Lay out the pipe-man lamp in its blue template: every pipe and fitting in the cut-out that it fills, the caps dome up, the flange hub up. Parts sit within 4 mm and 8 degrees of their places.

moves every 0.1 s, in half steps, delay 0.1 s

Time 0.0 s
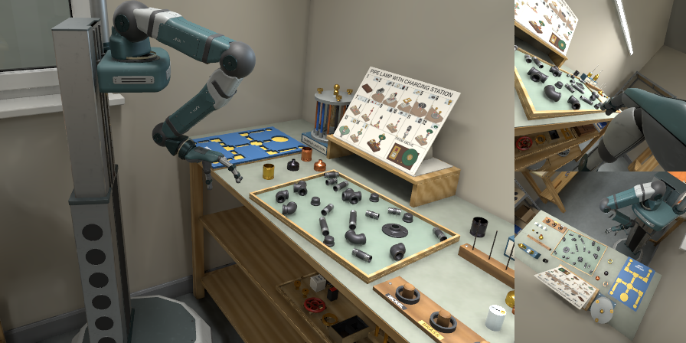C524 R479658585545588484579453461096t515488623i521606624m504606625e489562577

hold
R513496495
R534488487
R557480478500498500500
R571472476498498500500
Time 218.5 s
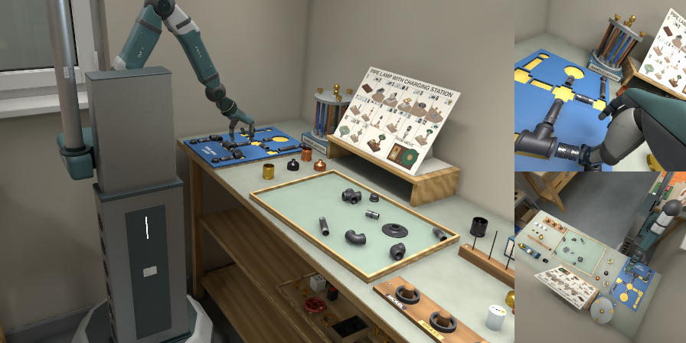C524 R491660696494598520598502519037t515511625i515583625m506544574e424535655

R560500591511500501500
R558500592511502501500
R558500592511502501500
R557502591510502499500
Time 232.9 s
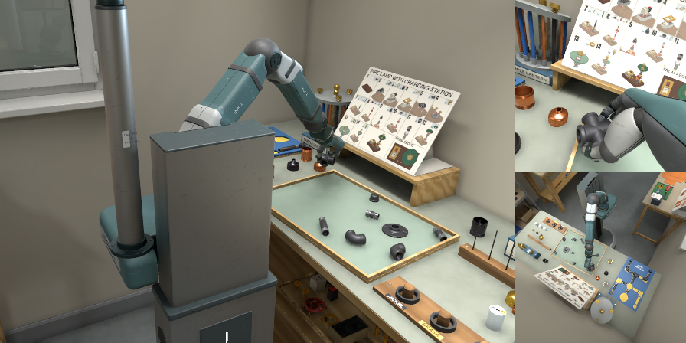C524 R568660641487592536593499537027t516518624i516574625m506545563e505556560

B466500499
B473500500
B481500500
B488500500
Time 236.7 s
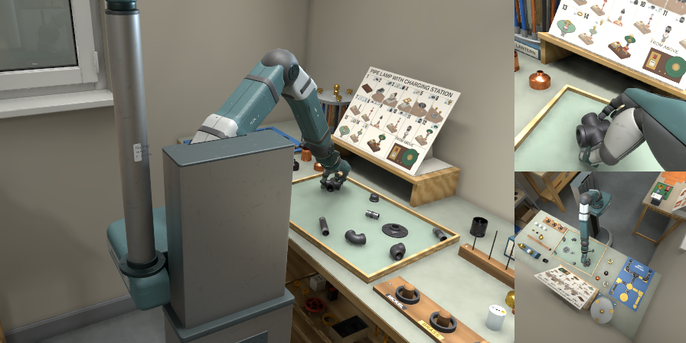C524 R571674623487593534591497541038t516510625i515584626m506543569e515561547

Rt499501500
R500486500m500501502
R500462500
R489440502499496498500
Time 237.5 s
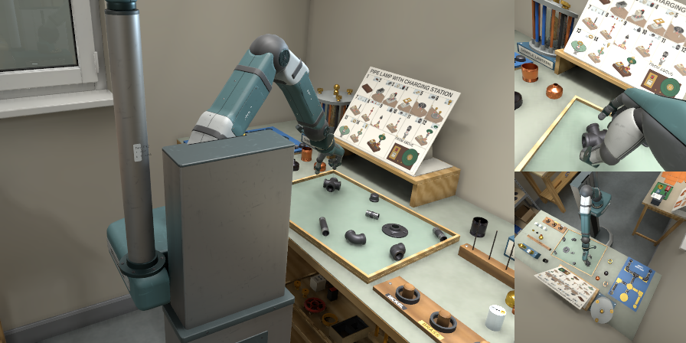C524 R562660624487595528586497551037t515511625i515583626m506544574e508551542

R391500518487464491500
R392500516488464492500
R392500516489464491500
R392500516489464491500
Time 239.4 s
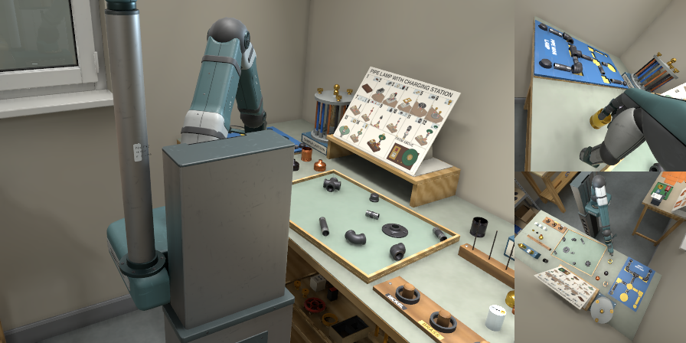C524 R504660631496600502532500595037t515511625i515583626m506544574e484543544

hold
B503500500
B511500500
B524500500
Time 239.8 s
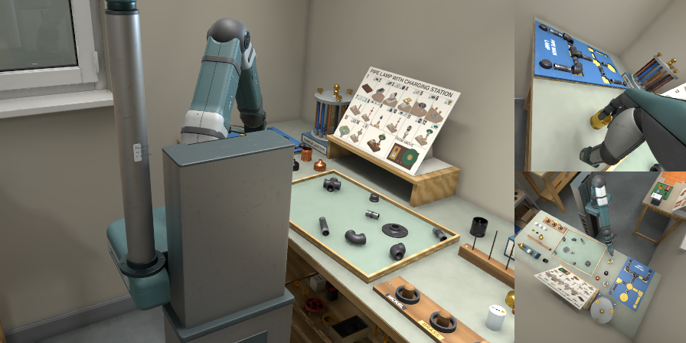C524 R503660631496600502532500595037t515511625i515583626m506544574e484543544

B537500500
B547500500
R500502503 B555500500
B562500499
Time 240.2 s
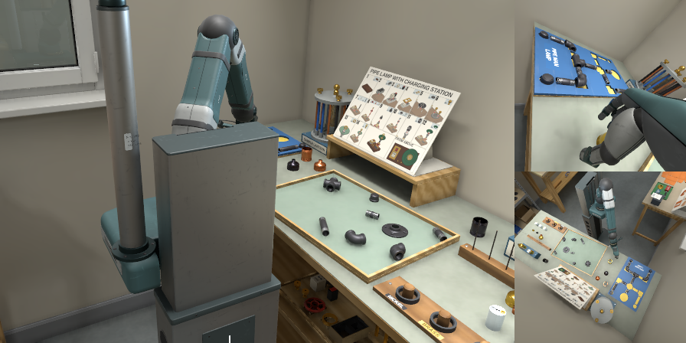C524 R495660646496600502532500595037t515511625i515583626m506544574e477543557

B566500499
B566500499
B564500500
B559500500
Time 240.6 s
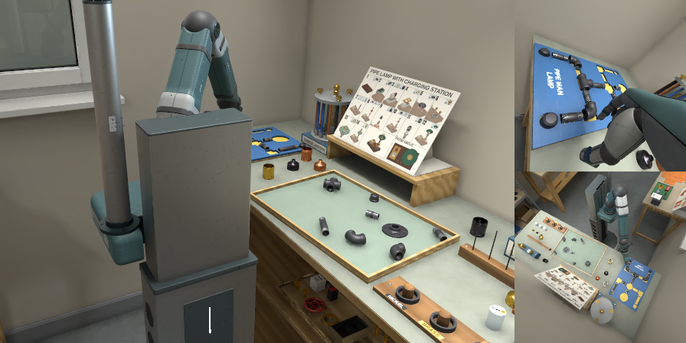C524 R482660670496600502532500595037t515511625i515583626m506544574e464543580

B552500500
B543500500
B533500500
B521500500
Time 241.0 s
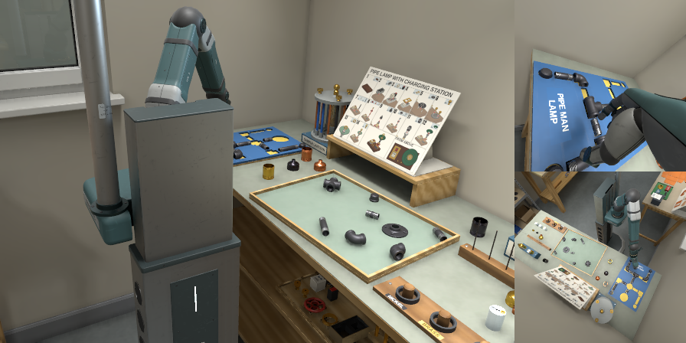C524 R472660688496600501532500595037t515511625i515583626m506544574e453543600

B508500499
B501500493
B499500483
B500500471
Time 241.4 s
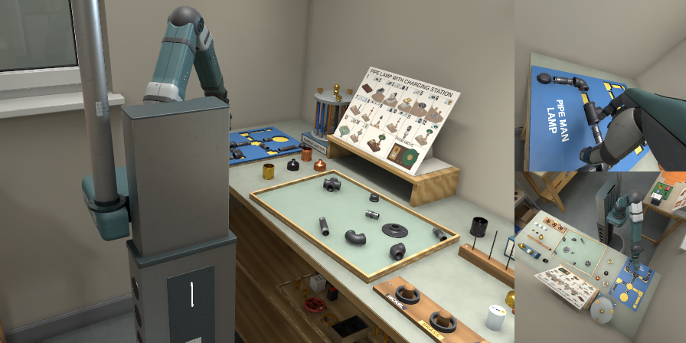C524 R472660691496600502533500594037t515511625i515583626m506544574e451543605

R500502503 B500500461
R501500499 B500500451
B500500442
R501500499 B500500434
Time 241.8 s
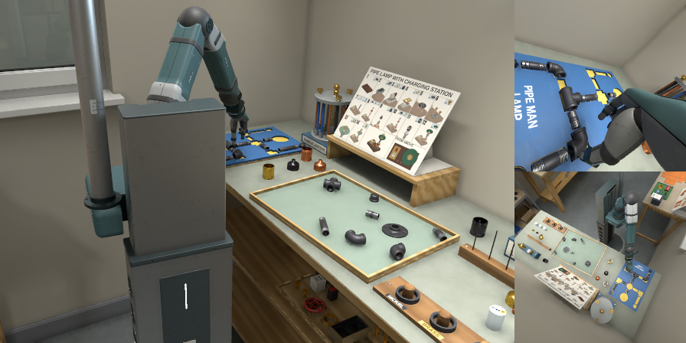C524 R490660686497600502545500589037t515511625i515583626m506544574e457543604

B500500429
B500500424
B500500421
B500500419
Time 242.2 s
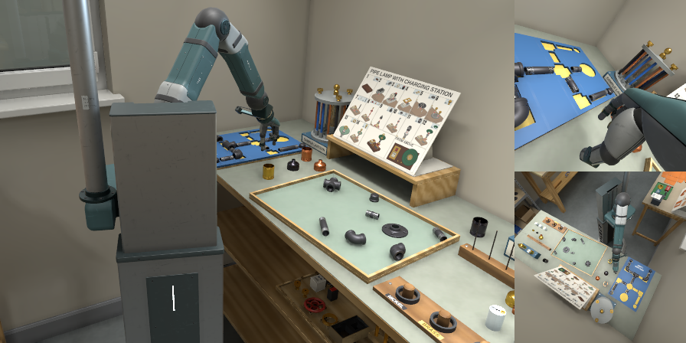C524 R520660673497600503563500578037t515511625i515583626m506544574e470543599

B500500419
R503500499500500500500 B500500421
B500500424
B500500430
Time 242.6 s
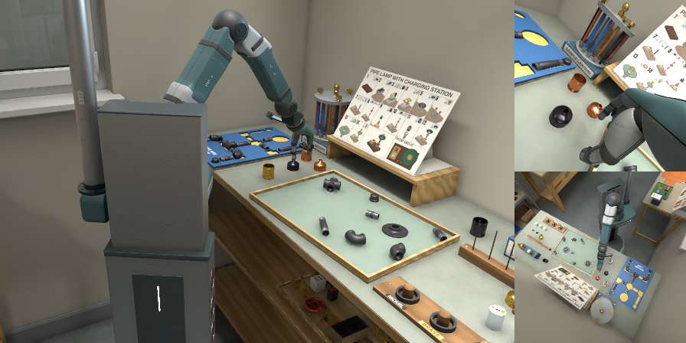C524 R549660651498600503579500561037t515511625i515583626m506544574e483543591

B500500436
R498498500 B500500444
B500500452
R500500502 B500500462
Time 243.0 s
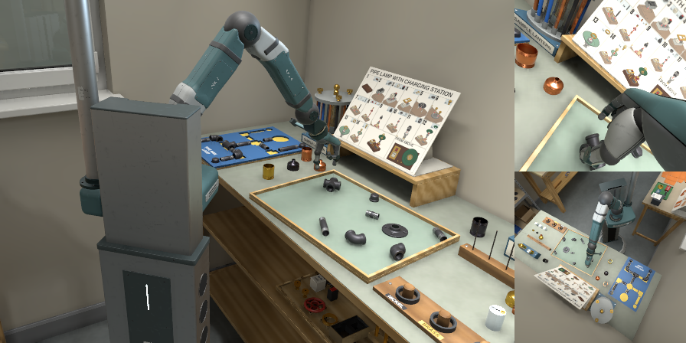C524 R567660630498600504589500545037t515511625i515583626m506544574e491543583

R500500502 B500500473
B500500485
R498500500
hold
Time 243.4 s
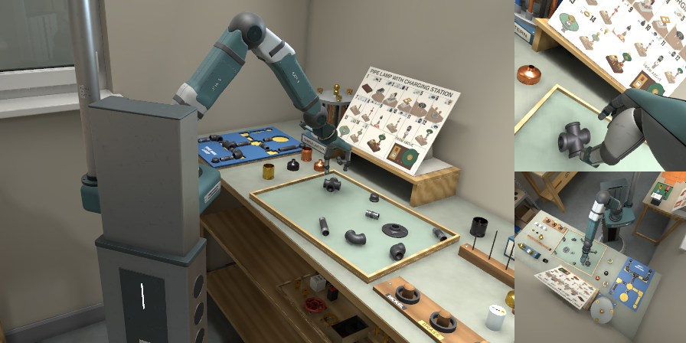C524 R572660622499600504592500539037t515511625i515583626m506544574e495543579

hold
hold
R494522508500498500500
R490542516500496500500
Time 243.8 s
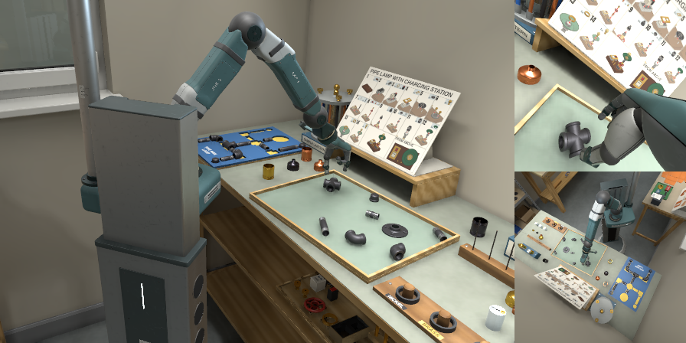C524 R572660622499600504592500539037t515511625i515583626m506544574e495543579

R492554514
R498552506
R500544500
R500534500
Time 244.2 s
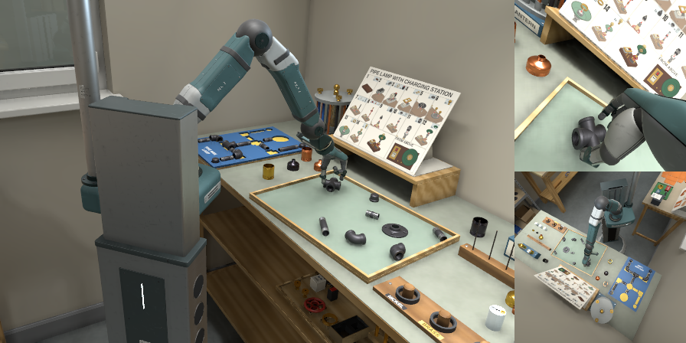C524 R571671624498600504591500541037t515511625i515583626m506544574e499548582

R500518500
hold
hold
hold
hold
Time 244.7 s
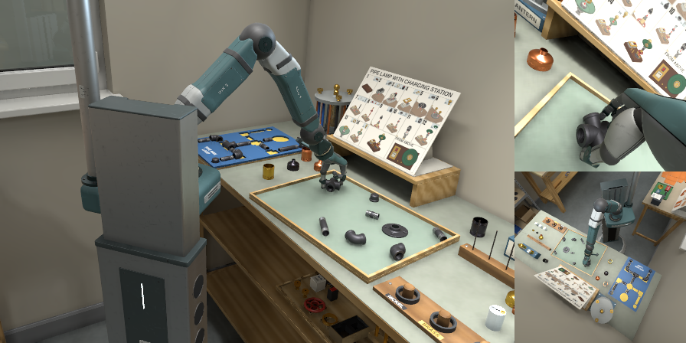C524 R571675624499600504591500541037t515511625i515583626m506544574e502550584

hold
R500500498
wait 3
Rt500504500i499496500
hold
Rt500504500i500496500
Rt500504500i500494500
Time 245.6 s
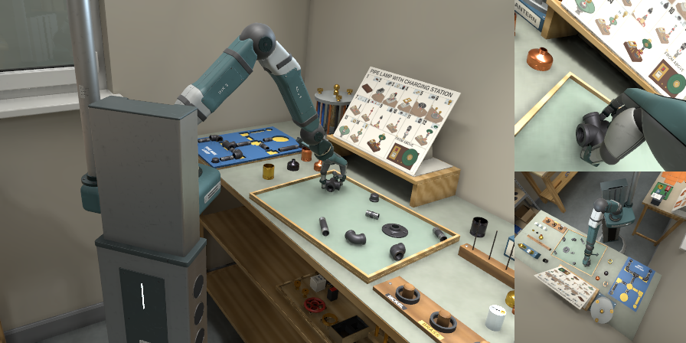C524 R571675624499600504591500541033t515513625i515580626m506544574e502550584

hold
Rt500499500i500494500
Rt501505499i501494499
Rt501513498i502488498m500500497
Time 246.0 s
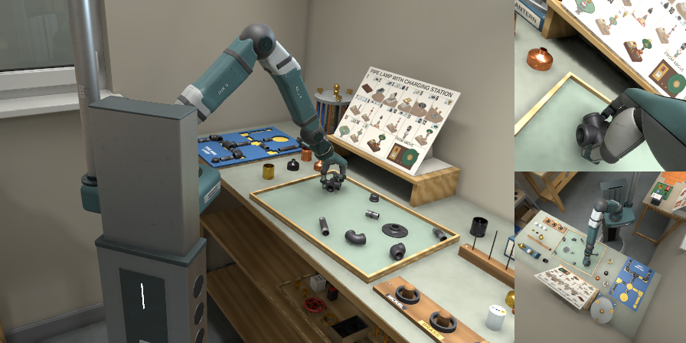C524 R571675624499600504591500541030t515515625i515575626m506544574e502550584

Rt501520496i502483496
Rm500500497
Rt501520496i501481496m500500497
Ri502481496m500500497
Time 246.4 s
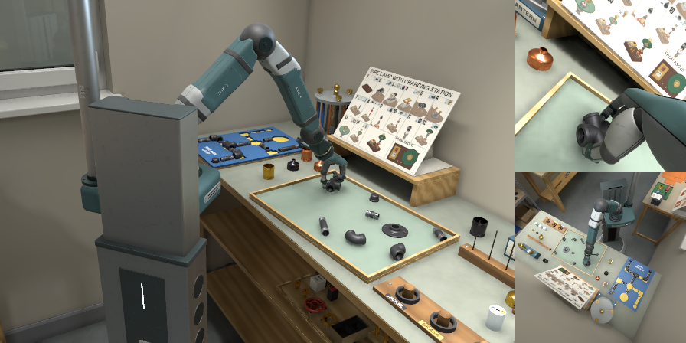C524 R571675624499600504591500541026t515518624i515574625m506544571e502550584

Rm500500497
Rm500500497
hold
R500488500m500500497
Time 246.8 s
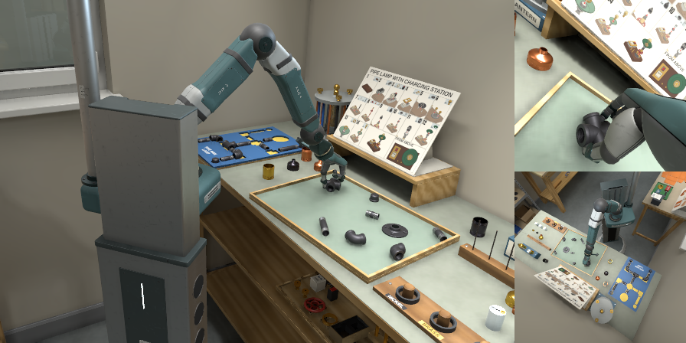C524 R571675624499600504591500541026t515518624i515574625m506544567e502550584

R500472500
R496452504500498500500m500500497
R492436512500496500500
R479440534498490500500
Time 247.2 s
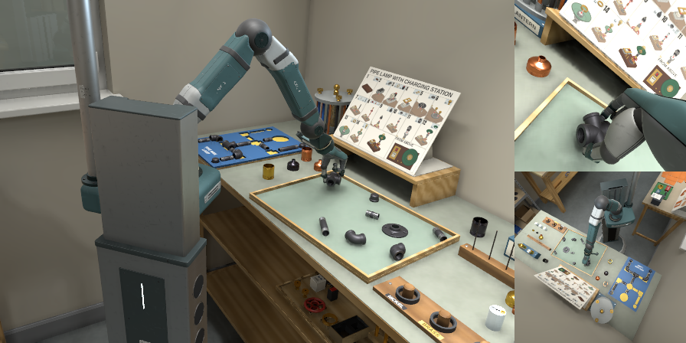C524 R570668624499600504591500542026t515518624i515574625m506544564e499547582

R461458563498482500500
R449478585498478500500
R443490593498474498500
R440496597498474498500
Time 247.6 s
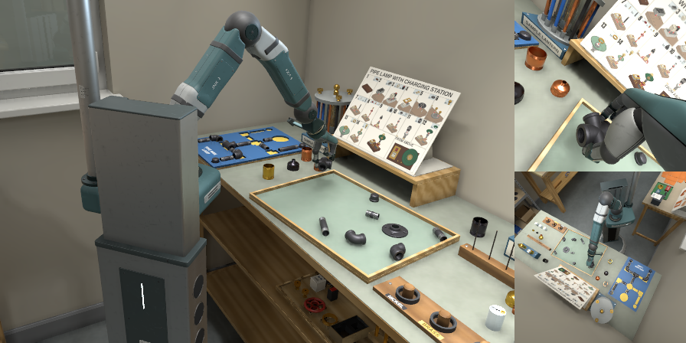C524 R562660638499600502585500553026t515518624i515574625m506544563e492543584

R438500599498474498500
R436500599498474498500
R436500597498474498500
R436498599500476498500
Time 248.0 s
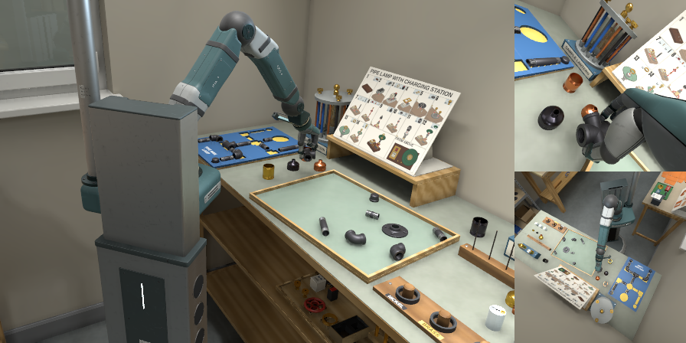C524 R550660658500600500572500569026t515518624i515574625m506544563e487544592

R436500599500476498500
R436500597498476498500
R438498597498476498500
R436498597500478498500
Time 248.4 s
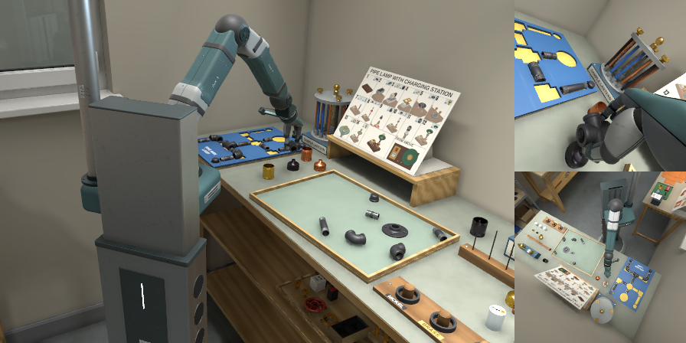C524 R537660678502600499559500581026t515518624i515574625m506544563e484547600

R436498597500478498500
R436500597500478498500
R436500597500478498500
R439500595500480498500
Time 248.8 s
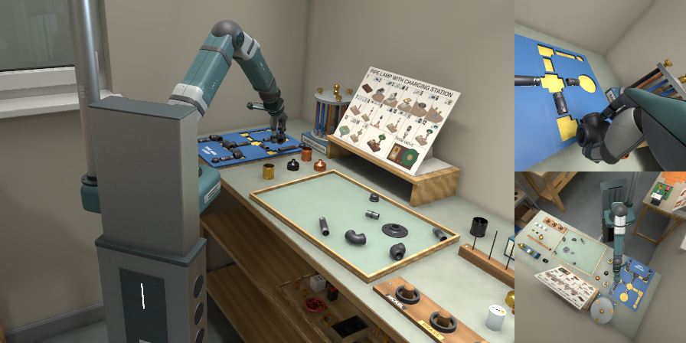C524 R524660698503600499545500589026t515518624i515574625m506544563e480552610

R441498591500482498500
R445498583500482498500
R451498573500484498500t503519497m500501500
R457498565502488498500
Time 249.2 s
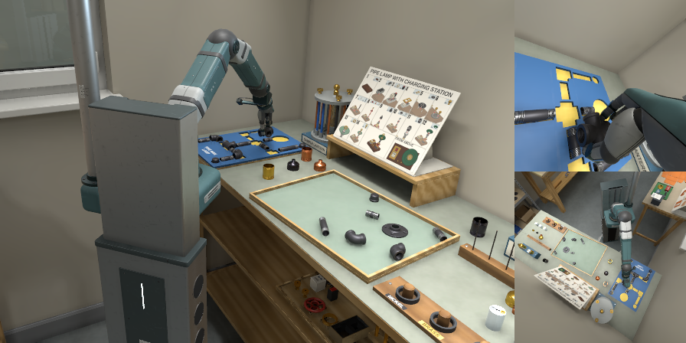C524 R513660716505600498532500595026t515518624i515574625m506544563e476560619

R461498557502490498500
R473500540500492498500
R486498518
hold
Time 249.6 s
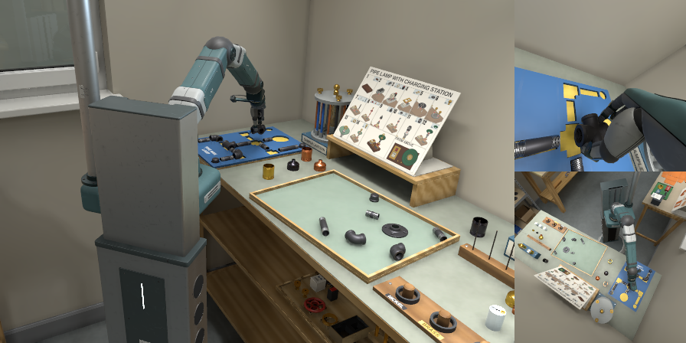C524 R506660727507600498525500597026t517518624i515573625m506545563e473566625

hold
hold
R500518504510500496500t500519496
R500536506520498492500
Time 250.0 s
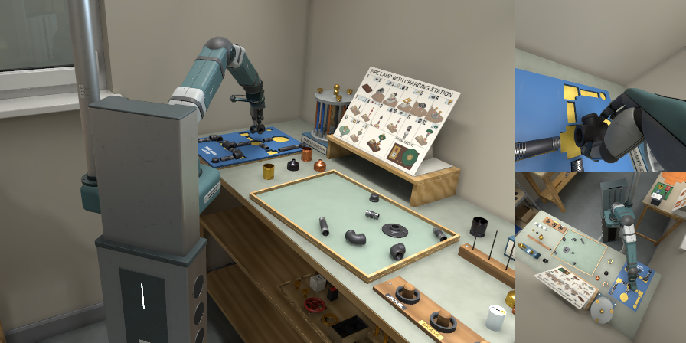C524 R506660727507600500525499597026t517518624i515573625m506545563e473566625

R498546502514498492500
R498544500
R500538500502500500500
R500526500
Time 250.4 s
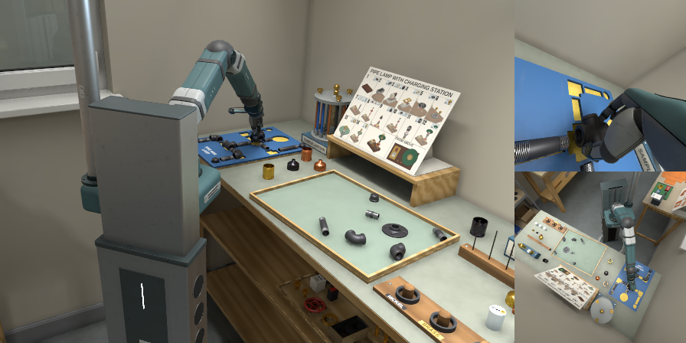C524 R506670728510599508524490597026t516518624i515573625m506545563e473569626

R500514498500500500500
R500504498
R498502494
R498502490
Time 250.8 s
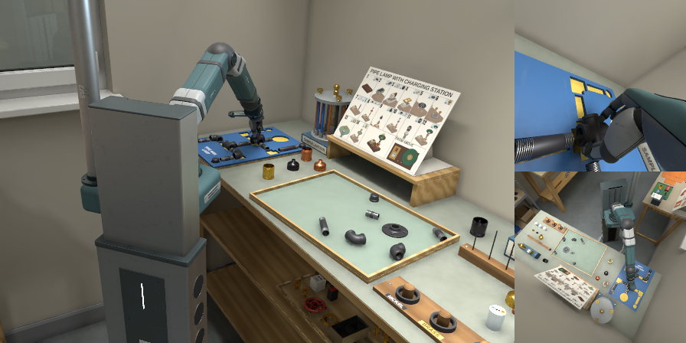C524 R506672728510599509524489596026t516518624i515574625m506545563e473571627

R498502492496500500500
R500504496494500502500
R502506502488500504500
R502508502484500506500
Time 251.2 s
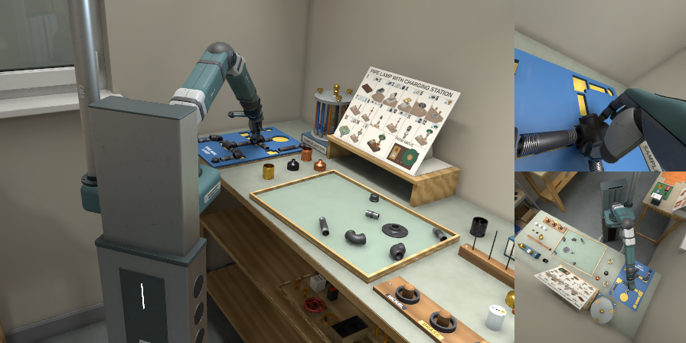C524 R505673726510599506524492597026t516518624i515574625m506545563e473571627

hold
hold
hold
R504500498
R506494500
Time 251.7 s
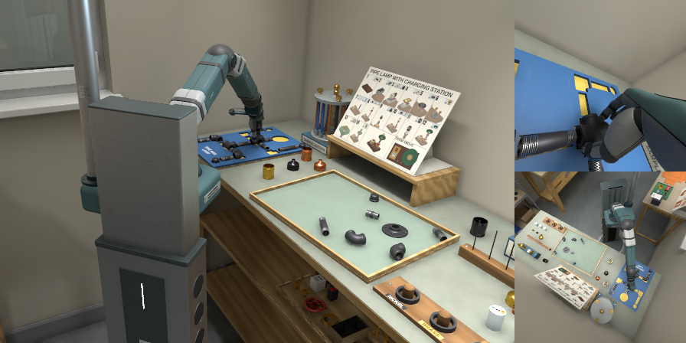C524 R505673727508600500524498597026t516518624i515573625m506545563e474573628

R508498500498502502500
R508504502
hold
R498504502
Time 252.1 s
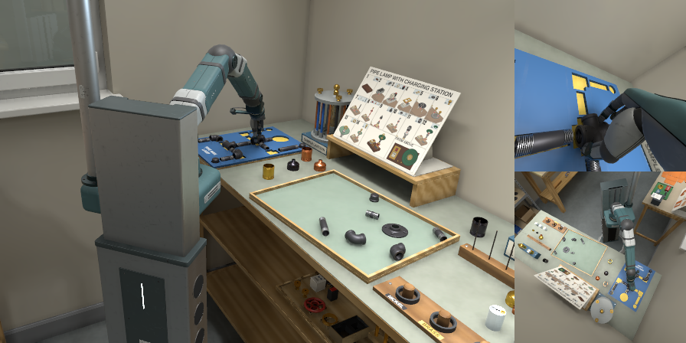C524 R506673727507600499525499597026t516518624i515573625m506545563e474573628

R494504504
R492502504500498500500
R492504504
hold
